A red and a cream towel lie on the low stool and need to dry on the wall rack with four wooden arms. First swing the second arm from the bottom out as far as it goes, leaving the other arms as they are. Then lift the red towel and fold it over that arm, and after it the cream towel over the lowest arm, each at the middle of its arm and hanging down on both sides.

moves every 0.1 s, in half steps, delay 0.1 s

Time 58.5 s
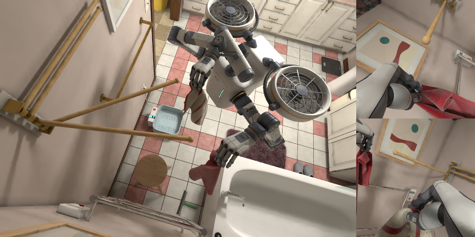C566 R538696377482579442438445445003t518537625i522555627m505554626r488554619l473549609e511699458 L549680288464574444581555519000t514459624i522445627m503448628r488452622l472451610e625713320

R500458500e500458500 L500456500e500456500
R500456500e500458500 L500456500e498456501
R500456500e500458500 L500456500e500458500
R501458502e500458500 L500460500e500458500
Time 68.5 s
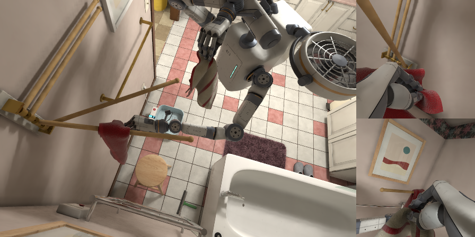C566 R538644377482579442438445445003t518537625i522555627m505554626r488554619l473549609e511644458 L456716328424557470565567464000t514458624i522445627m503448628r488452622l473451610e575706325

hold
hold
hold
hold
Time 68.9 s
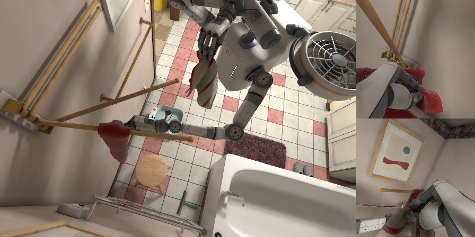C566 R538644377482579442438445445003t518537625i522555627m505554626r488554619l473549609e511644458 L456716328424557470565567464000t514458624i522445627m503448628r488452622l473451610e575706325

hold
hold
Lt505468483i497522490m502511492r499496501l498495501
Lt502496497i499498499m500488500r498481502l496482503
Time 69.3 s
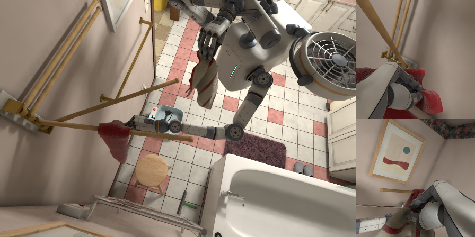C566 R538644377482579442438445445003t518537625i522555627m505554626r488554619l473549609e511644458 L456716328424557470565567464000t514458624i522445627m503448628r488452622l473451610e575706325

L503500500t500527501i499477500m500474499r498463501l498465501
Lt500538501i499471500m500468498r499468500l501467499
L500500500t500539500i499475498m501476497r502482498l504482498
Lt500519499i499484498m501487498r502490498l502490497
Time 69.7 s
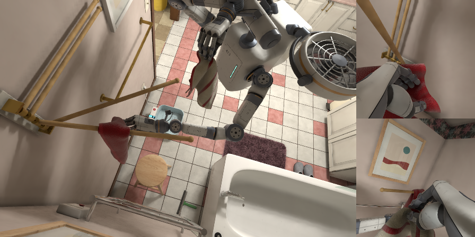C566 R538644377482579442438445445003t518537625i522555627m505554626r488554619l473549609e511644458 L456716328424557470565567464051t515486625i522421627m504419627r485417624l471416611e575706325

Lt500505499i499493498l501494498
Li500497500
hold
L503500500
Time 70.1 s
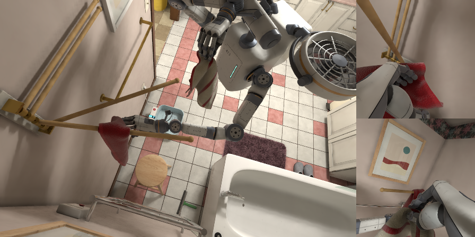C566 R538644377482579442438445445003t518537625i522555627m505554626r488554619l473549609e511644458 L456716328424557470565567464071t515496624i521411625m504411625r487411622l472409609e575706325

L504500502
L504502502
L504502502
L504500502
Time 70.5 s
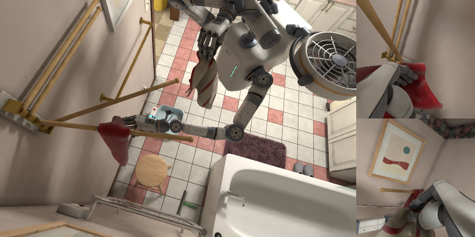C566 R538644377482579442438445445003t518537625i522555627m505554626r488554619l473549609e511644458 L457716328424557470565567464070t515496624i521411626m504411625r487410622l473409609e575706325

L508500507
L517504512
L532508520
L544512529
